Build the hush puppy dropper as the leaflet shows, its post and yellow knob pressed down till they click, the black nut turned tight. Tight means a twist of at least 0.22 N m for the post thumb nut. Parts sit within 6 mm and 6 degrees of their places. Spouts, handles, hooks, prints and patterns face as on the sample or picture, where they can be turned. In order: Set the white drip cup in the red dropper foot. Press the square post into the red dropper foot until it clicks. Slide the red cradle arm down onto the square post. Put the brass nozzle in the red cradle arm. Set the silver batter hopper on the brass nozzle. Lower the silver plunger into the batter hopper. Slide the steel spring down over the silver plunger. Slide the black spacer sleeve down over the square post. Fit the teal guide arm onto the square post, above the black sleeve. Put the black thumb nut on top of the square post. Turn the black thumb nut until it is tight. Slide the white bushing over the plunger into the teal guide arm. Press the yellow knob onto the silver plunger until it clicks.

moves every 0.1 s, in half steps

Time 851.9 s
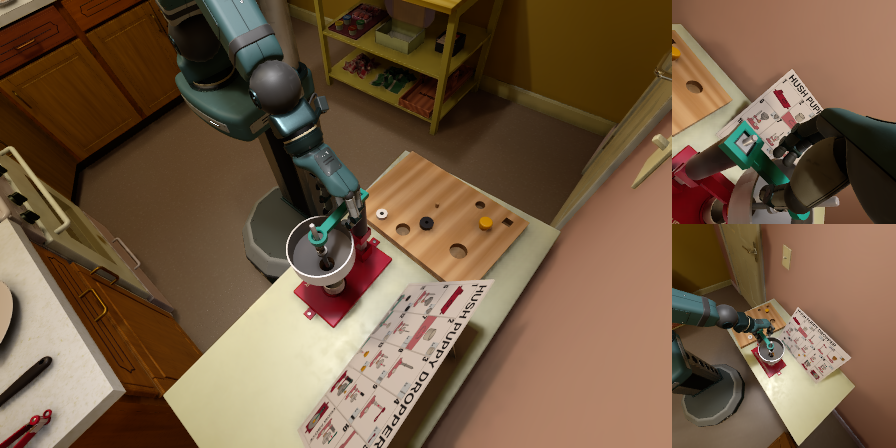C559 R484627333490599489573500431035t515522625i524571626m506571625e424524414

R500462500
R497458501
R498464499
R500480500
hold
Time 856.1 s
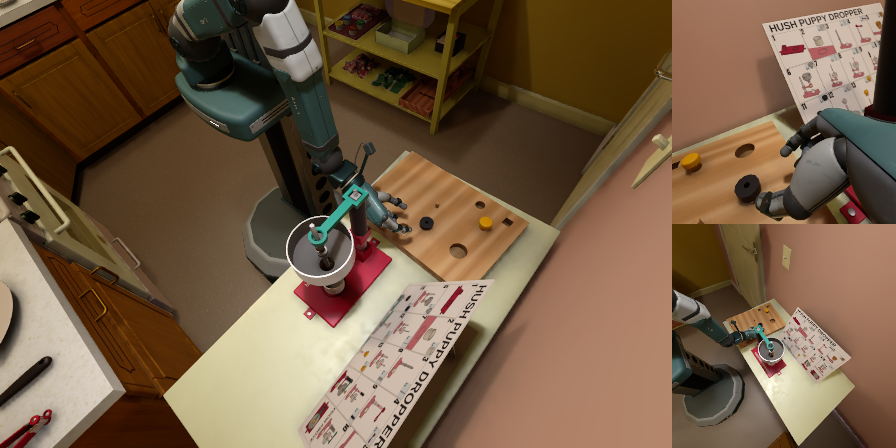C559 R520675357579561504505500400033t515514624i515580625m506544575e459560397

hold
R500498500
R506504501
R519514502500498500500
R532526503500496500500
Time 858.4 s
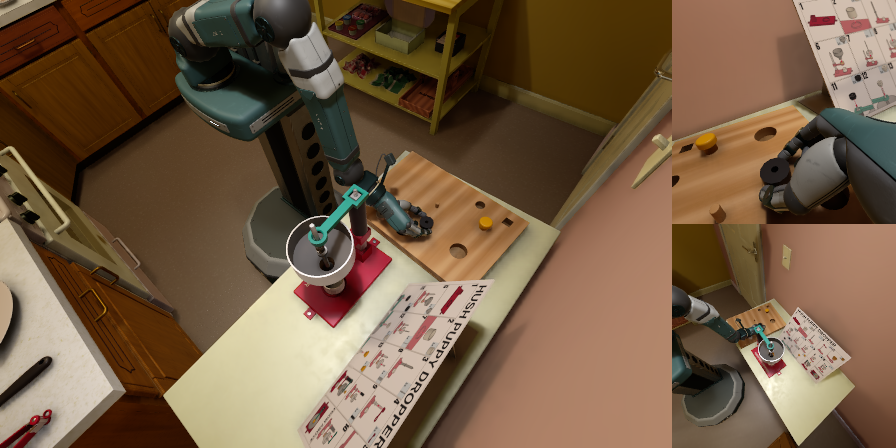C559 R533686358578562509512500401020t515522624i516570626m506544575e466572397

Rt500501500i500499500
Rt500506499i500493498m500500498
Rt501513497i502486496m500500497
Rt501519495i502481494m500500497
Rm500500497
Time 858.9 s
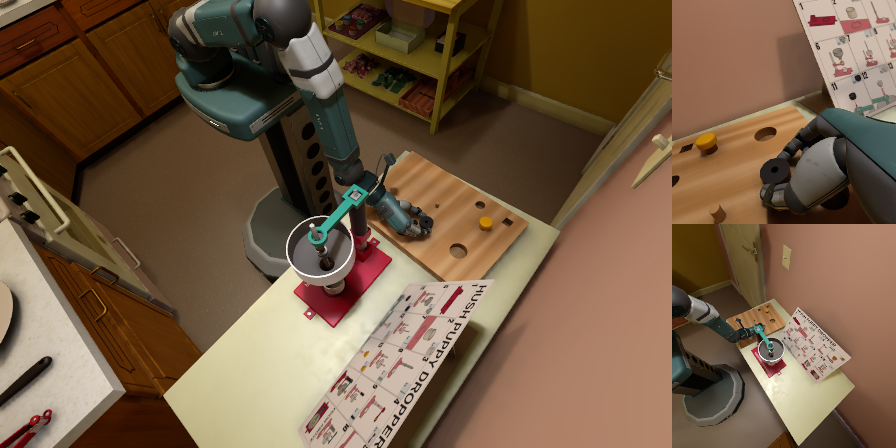C559 R533686358578562509512500401017t515523624i516568625m506544572e466572397

Rt502519495i503481494m500500497
Rm500500497
Rm500500497
Ri502481494m500500497
R500488500
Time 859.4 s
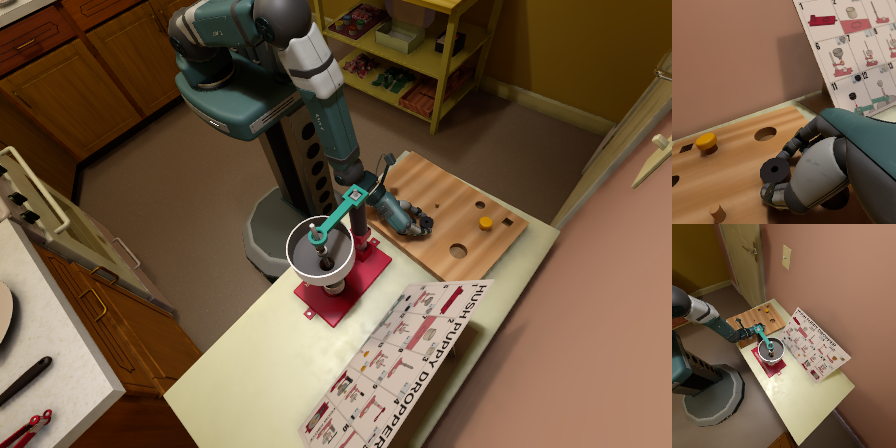C559 R533686358578562509512500401017t515524624i517568625m506544568e466572397

R498470499m500500497
R493448501
R488428502499500502500m500500497
R482414501
R477406503499502502500
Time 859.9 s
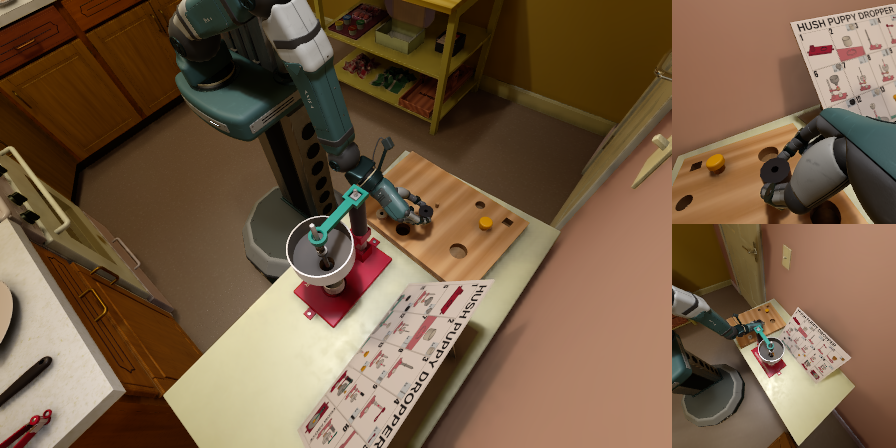C559 R531670358578562508511500401017t515524624i516568625m506544564e460557401

R474402504m500501499
R472402503499502502500
R471402501499502502500
R468402499499504502500
R461404494499504502500
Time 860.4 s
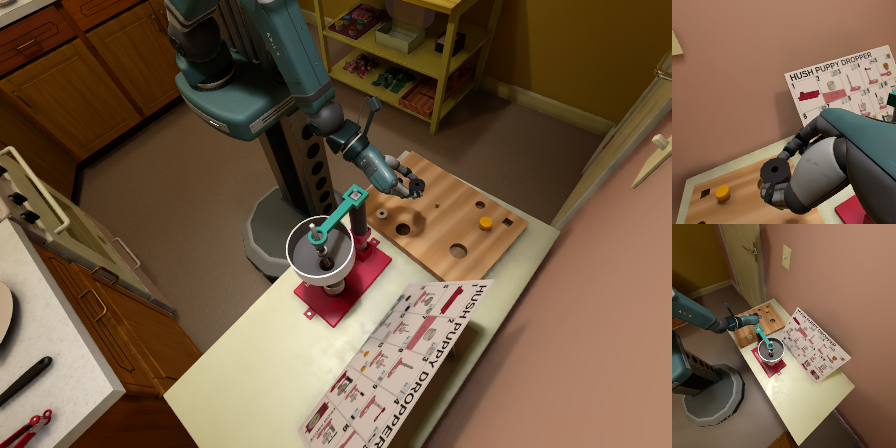C559 R522643358577563506509499400017t515524624i516568625m506545563e445535410

R455410489500506500500
R446418479500510500500
R439426469500514500500
R433438464501516498500
R428448460501518498500
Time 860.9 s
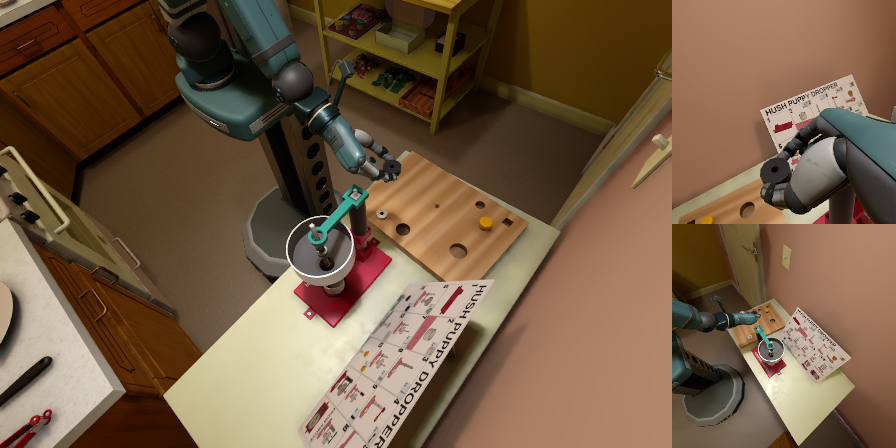C559 R507622352578563498498499400017t515524624i516568625m506545563e427522420

R430462461501518498500
R437478464501516498500
R451494472501512498500
R465508480501510498500
R478512486
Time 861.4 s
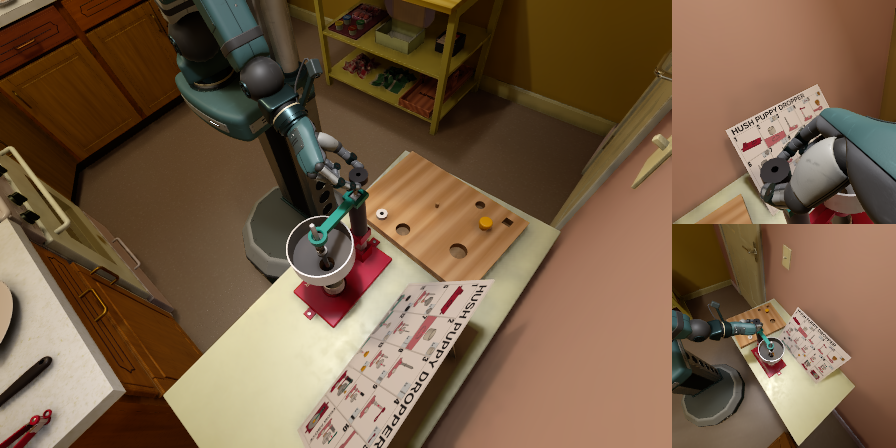C559 R492617344578561488485500401017t515524624i516568625m506545563e419519423

hold
R496502498
hold
hold
R500500500500500500500
R500502500
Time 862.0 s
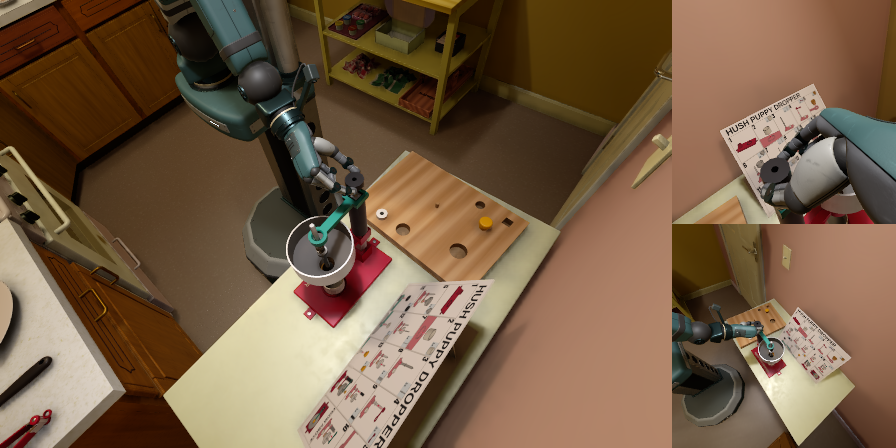C559 R491618343578562487484500401017t515524624i516568625m506545563e420520422

R500508500
R499516497
R499518497
R500516500
R499516502
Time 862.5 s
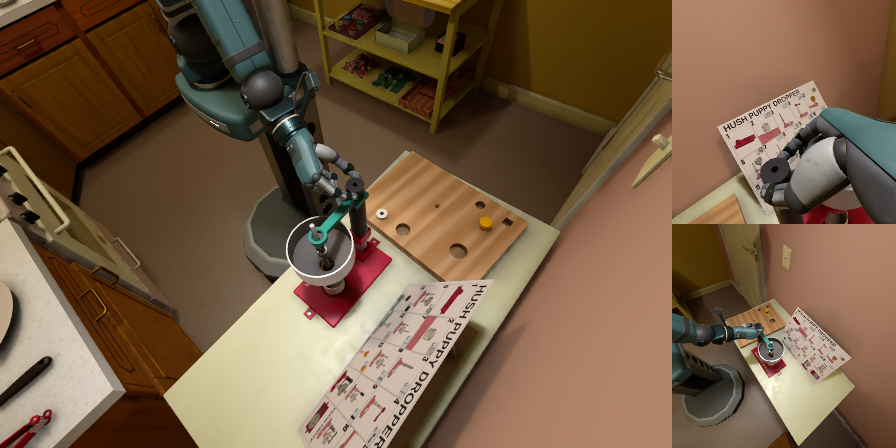C559 R491622342578562487484500401017t515524624i516568625m506545563e422521420

R499518502
R500512500
R500504500
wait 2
Rt502514497i502486496
Rt500505499i500495499
Rt500499500i500501500
Rt500497500i500503500
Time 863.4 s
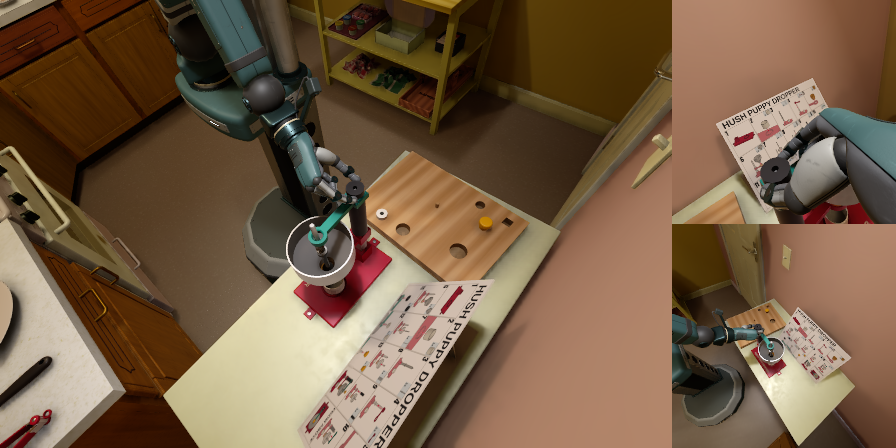C559 R491624343578562487484500401020t515523624i515570625m506545563e423522418

Rt500495500i500505500
Rt500486500i500514500m500499505
Rt500488500m500498507
Rt500492500i500508500m500499509
Rt500498500
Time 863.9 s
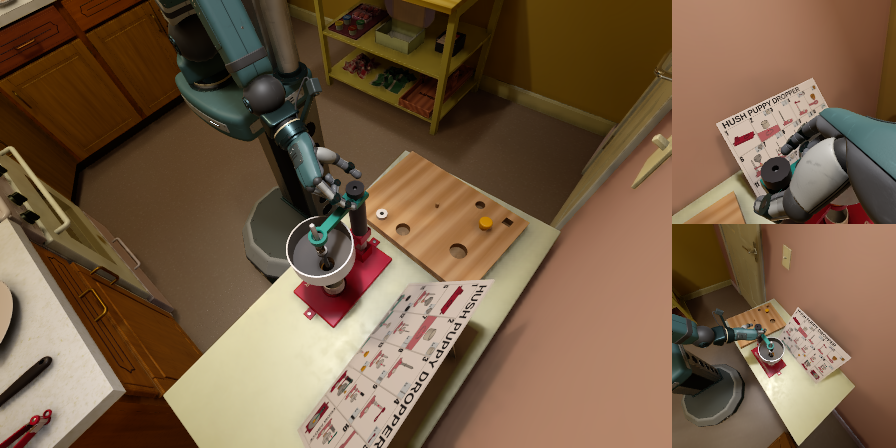C559 R491624343578562487484500401038t515510624i515583625m506543571e423522418

Rm500501504
hold
hold
R500498500498496506500m500500501
R500498500494492513500
R500498500492488518500
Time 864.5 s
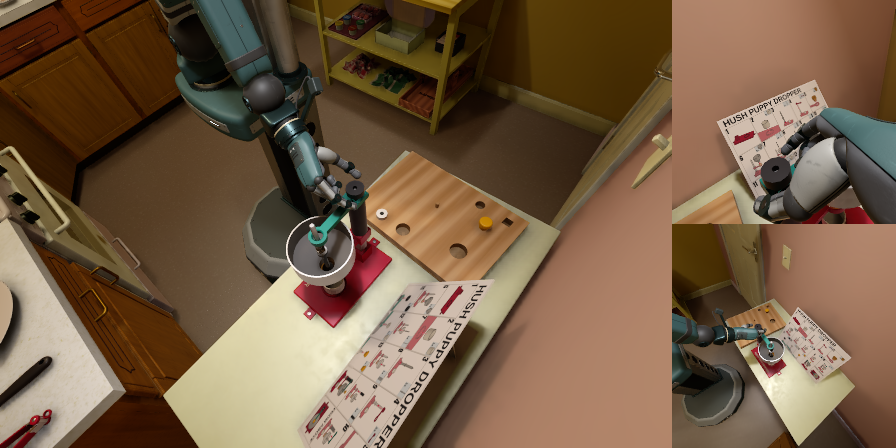C559 R491624343575565488487497401038t515510624i515583625m506544574e422522418

R502498501489486521500
R502498501487482525500
R502498501485480529500
R503498503485480529500
R503498503486480527500
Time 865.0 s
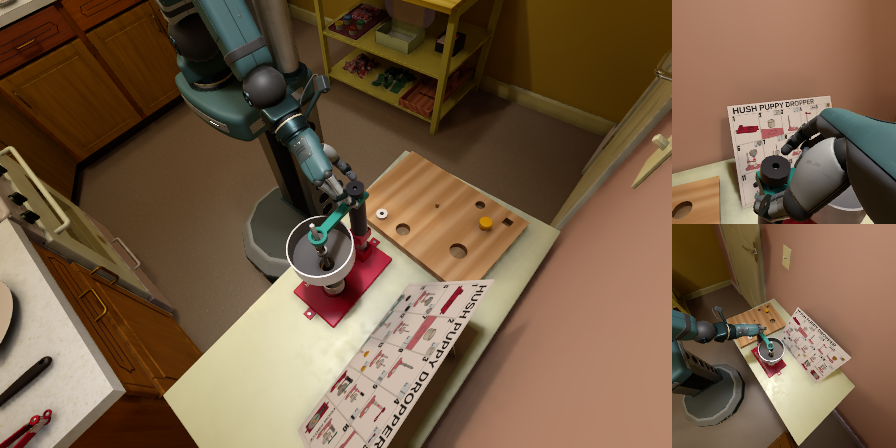C559 R491624343559580491506484401038t515510624i515583625m506544574e421521420

R504498502486478527500
R504500502486478527500
R503500503486478527500
R503498503486478527500
R503498503486478527500
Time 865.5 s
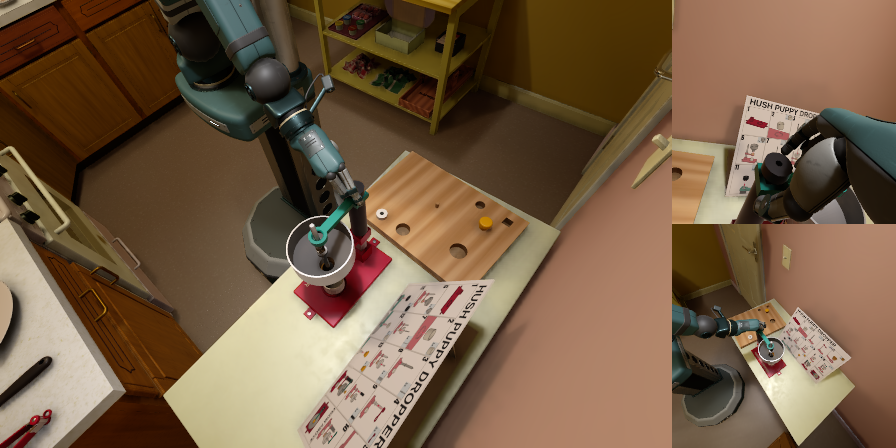C559 R491625343539592490531476408038t515510624i515583625m506544574e421520421

R503500503487476525500
R503500503487478525500
R503500503488478523500
R503500503489480521500
R501500503492484518500
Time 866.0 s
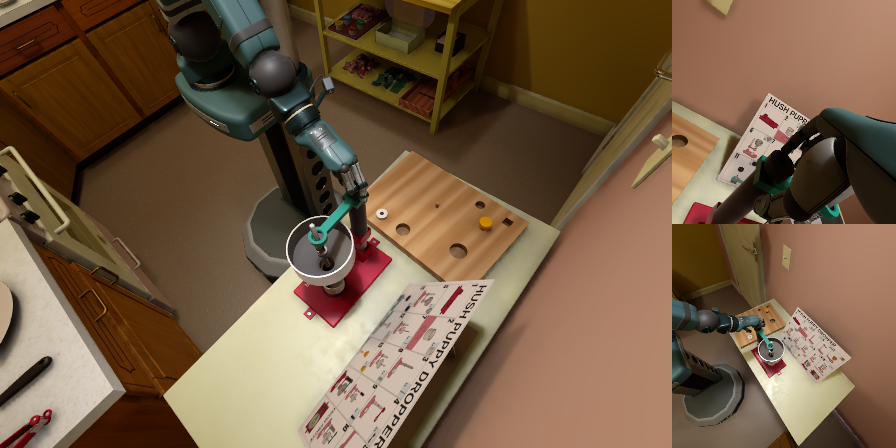C559 R491625344520597485555476420038t515510624i515583625m506544574e421520422

R501500503494488513500
R500500504494492508500
R493500512
R483500519
R474500509500502500500
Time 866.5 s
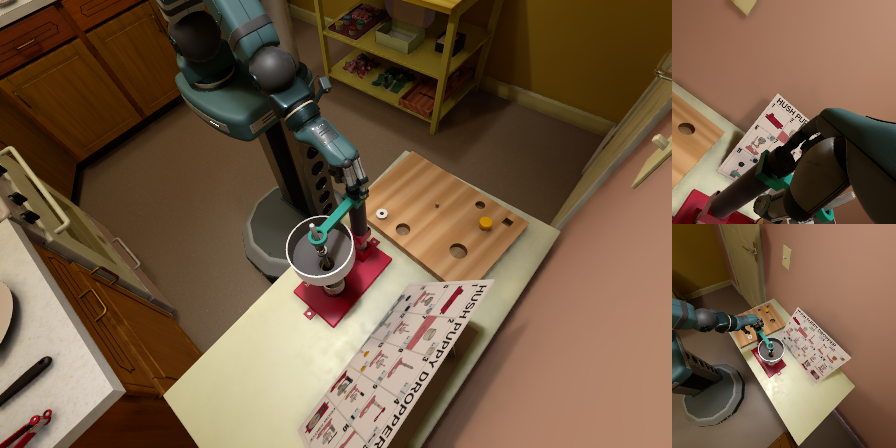C559 R489625346515597482562477425040t515510624i515587625m506544574e420519424

R470500498502506501500
R468498499i500492500
R472498510500504500500i500491500
R481500518i501491500
R491500525500498500500i501492500
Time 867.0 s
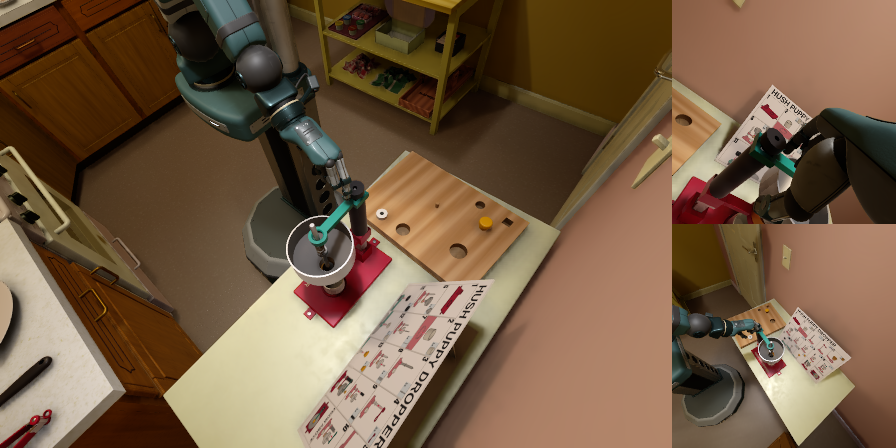C559 R482625347514597482559478422039t515510624i514585625m506544574e417518426

R505500528500494500500i502493500
R518500529500492500500i502496501
R528502525500492500500
R534504517500492500500i502505501
R525502509i501509501
